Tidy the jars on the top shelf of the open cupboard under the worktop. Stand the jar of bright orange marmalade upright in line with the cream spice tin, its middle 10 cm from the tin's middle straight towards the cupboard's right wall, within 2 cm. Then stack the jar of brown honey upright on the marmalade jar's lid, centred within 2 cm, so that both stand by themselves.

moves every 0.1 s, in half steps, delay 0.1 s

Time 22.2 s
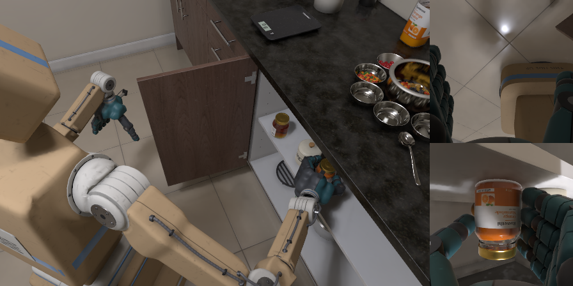C554 R591742390549544575416501554063t500449680i543538684m514538684r486538684l457538684e515683276 L378767462495599489592501461156t500597680i543407683m514407683r486407683l457407683e341719401

Rt500499500i500502500m500502500r500502500l500502500
Rt500498500i500502500m500502500r500502500l500502500
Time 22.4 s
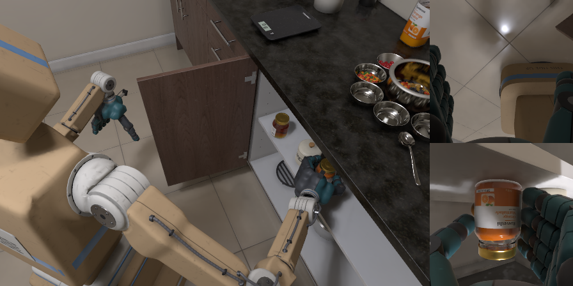C554 R591742390549544575416501555066t500448680i543540684m514540684r486540684l457540684e515683276 L379767463495599489592501461156t500597680i543407683m514407683r486407683l457407683e341719401

Rt500498500i500502500m500502500r500502500l500502500
R495496497t500494500i500507500m500507500r500507500l500507500
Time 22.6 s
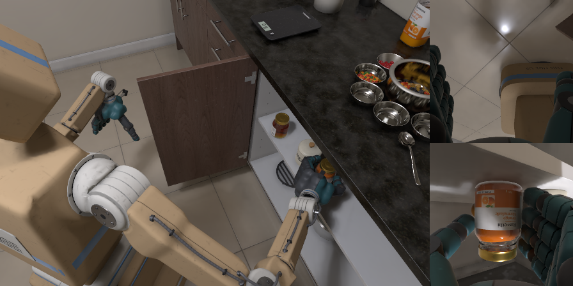C554 R591743390549544575416500555067t500447680i543541684m514541684r486541684l457541684e514684276 L379767463495599489592501461156t500597680i543407683m514407683r486407683l457407683e341719401

Rt500493501i500511500m500511500r500514500l500511500
Rt500495501r500511500
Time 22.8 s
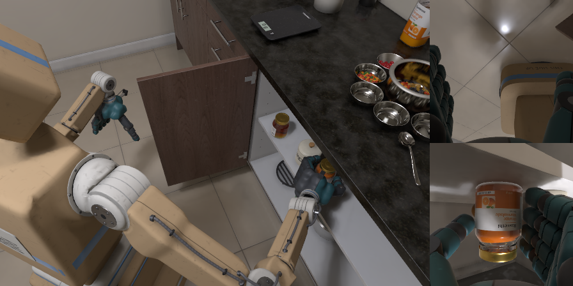C554 R591743390549545575416500555076t500444680i543546684m514546684r486546684l457546684e514684276 L379766463495599489592501461156t500597680i543407683m514407683r486407683l457407683e341719401

Rt500499500r500506500
Rt500502500
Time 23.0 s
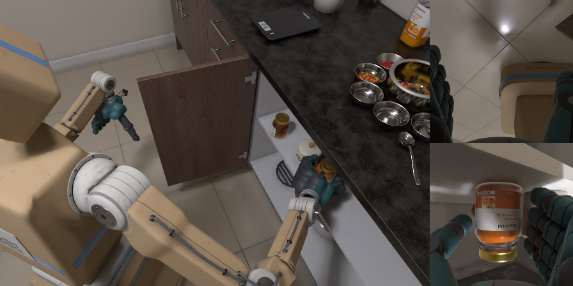C554 R591743390549545575416500555083t500442681i543551684m514551684r486551684l457551684e514684276 L379766463495599489592501461156t500597680i543407683m514407683r486407683l457407683e341719401

Rt500503500r500501500
hold
R494494499500500500500
Rl500501500
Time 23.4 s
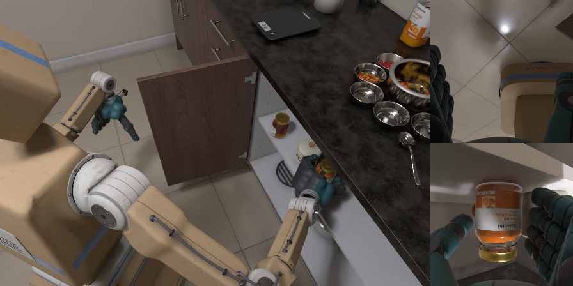C554 R591743390549545575416500555081t500444681i543551684m514551684r486551684l457551684e514684276 L379766463495599489592501461156t500597680i543407683m514407683r486407683l457407683e341719401

Rl500501500
Rl500501499
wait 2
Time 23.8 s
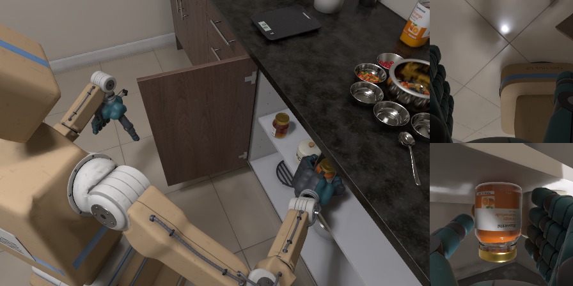C554 R591743390549545575416500555081t500445681i543551684m514551684r486551684l457551684e514684276 L379766463495599489592501461156t500597680i543407683m514407683r486407683l457407683e341719401

R494492499l500501499
hold
hold
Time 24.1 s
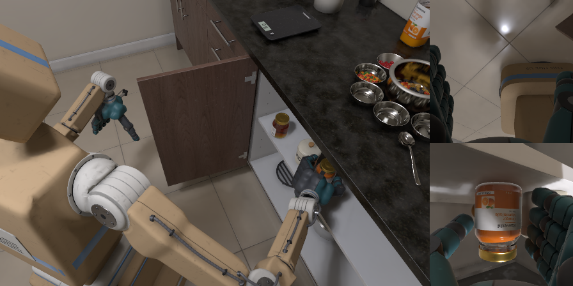C554 R591743390549545575416500555081t500445681i543552684m514552684r486552684l457552684e514683276 L379766463495599489592501461156t500597680i543407683m514407683r486407683l457407683e341719401

Rl500500499
Rl500499500
R490490489500502500500
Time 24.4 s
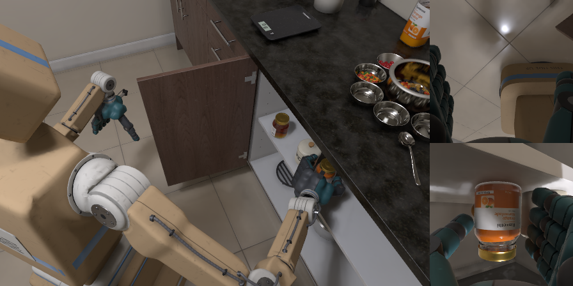C554 R591743390549545575416500555081t500445681i543552684m514552684r486552684l457552684e514683276 L379766463495599489592501461156t500597680i543407683m514407683r486407683l457407683e341719401

R482480475500504500500
R476472466500506500500
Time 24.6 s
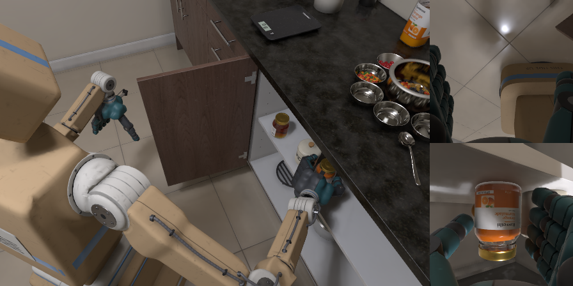C554 R590742388550545574417500556081t500445681i543552684m514552684r486552684l457552684e515681273 L379767463495599489592501461156t500597680i543407683m514407683r486407683l457407683e341719401

R472468462500508500500
R467468463500508500500
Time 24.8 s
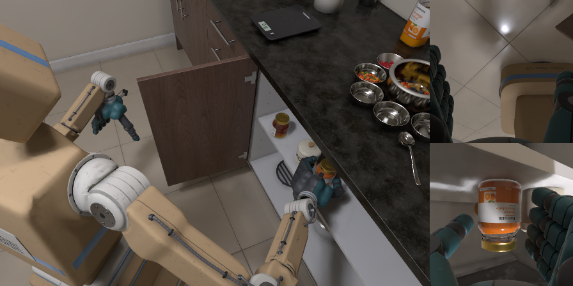C554 R588740385551545573418500557081t500445681i543552684m514552684r486552684l457552684e515675269 L379766462495599489592501461156t500597680i543407683m514407683r486407683l457407683e341719401

R459472479500506500500
R451476500501506498500t500497500i500503500m500503500r500503500l500503500
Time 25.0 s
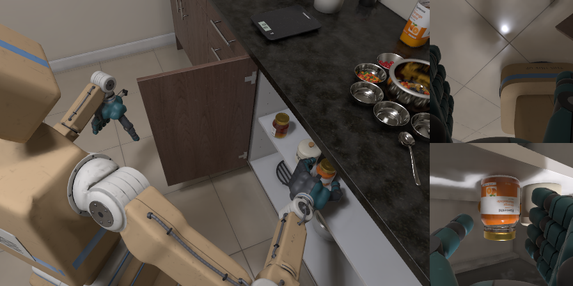C554 R584737381553546571420500560081t500445681i543552684m514552684r486552684l457552684e515671266 L379766462495599489592501461156t500597680i543407683m514407683r486407683l457407683e341719401

R440480524501506498500t500495500i500506500m500506500r500506500l500506500
R433484543500504500500
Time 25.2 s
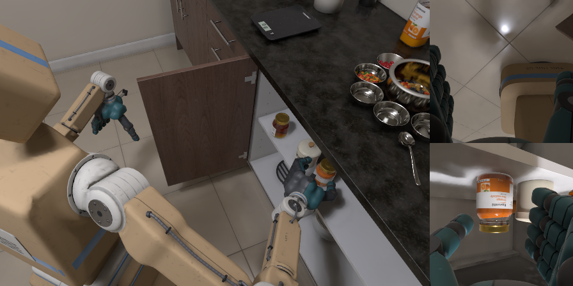C554 R578735382555545570421501562083t500444681i543553684m514553684r486553684l457553684e514672265 L379766463495599489592501461156t500597680i543407683m514407683r486407683l457407683e341719401

R432488564500504500500
R437492579502504501500
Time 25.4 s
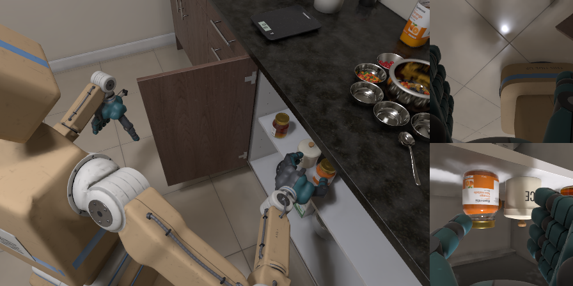C554 R571734388556545569422501563089t500441681i543556684m514556684r486556684l457556684e511681268 L379766463495599489592501461156t500597680i543407683m514407683r486407683l457407683e341719401

R441494588
R446494591499502502500
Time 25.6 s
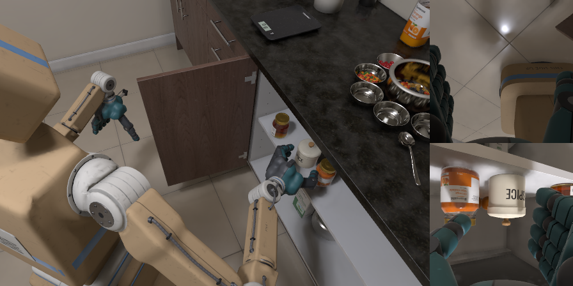C554 R564733398558545568423500564091t500441681i543557684m514557684r486557684l457557684e506693275 L379766463495599489592501461156t500597680i543407683m514407683r486407683l457407683e341719401

R449496593
R451496594502502501500
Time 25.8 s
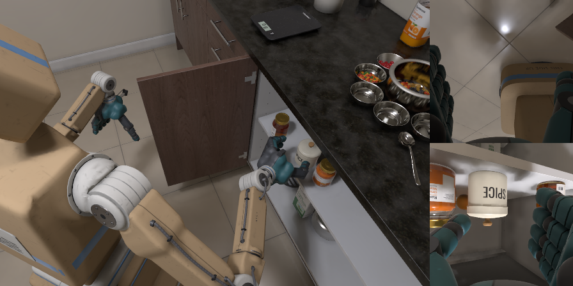C554 R559733408558545567424501565091t500440681i543557684m514557684r486557684l457557684e500704286 L379766463495599489592501461156t500597680i543407683m514407683r486407683l457407683e341719401

R456496590
R458496587500502500500
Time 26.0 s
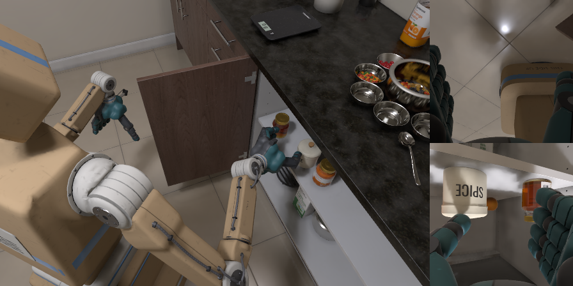C554 R554733419559545567425500566091t500440681i543557684m514557684r486557684l457557684e494713297 L379767463495599489592501461156t500597680i543407683m514407683r486407683l457407683e341719401

R464498577500502500500
R471498562
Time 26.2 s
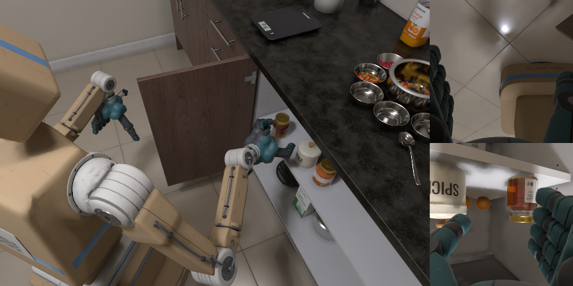C554 R550733429560545566425501567091t500440681i543557684m514557684r486557684l457557684e488718308 L379766463495599489592501461156t500597680i543407683m514407683r486407683l457407683e341719400

R481496542
R488496528502502501500
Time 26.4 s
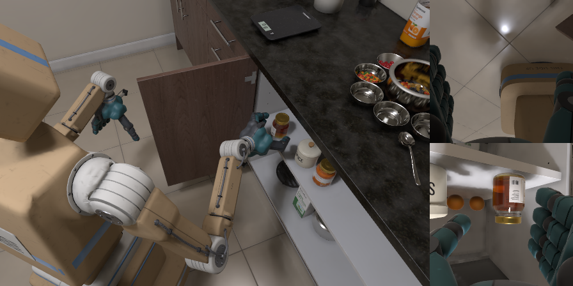C554 R547733435560545566426500567091t500440681i543557684m514557684r486557684l457557684e486719314 L379767463495599489592501461156t500597680i543407683m514407683r486407683l457407683e341719400

R492496514
hold
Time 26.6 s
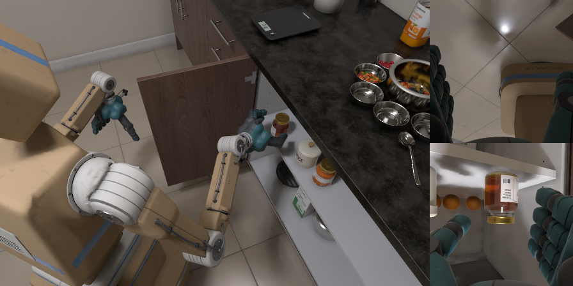C554 R546734438560545566426500568091t500440681i543557684m514557684r486557684l457557684e484720316 L379766463495599489592501461156t500597680i543407683m514407683r486407683l457407683e341719400

hold
hold
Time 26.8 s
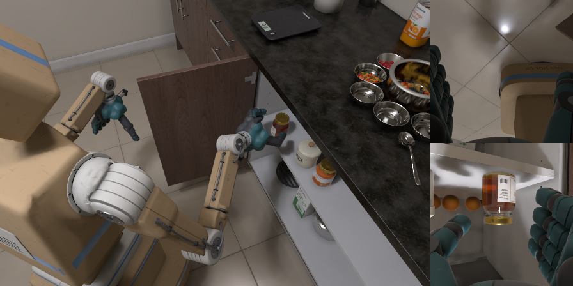C554 R546733438560545566426500568091t500440681i543557684m514557684r486557684l457557684e484720316 L379766463495599489592501461156t500597680i543407683m514407683r486407683l457407683e341719400

hold
hold
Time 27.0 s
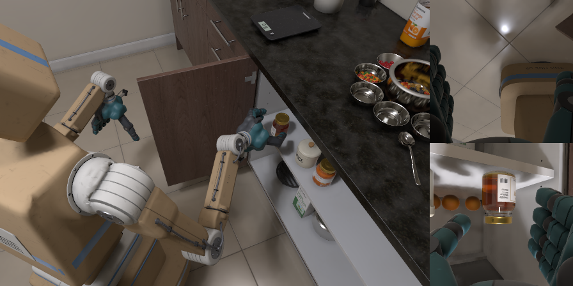C554 R546733438560545566426500567091t500440681i543557684m514557684r486557684l457557684e484720316 L379767463495599489592501461156t500597680i543407683m514407683r486407683l457407683e341719400

R501498498
R503498499
hold
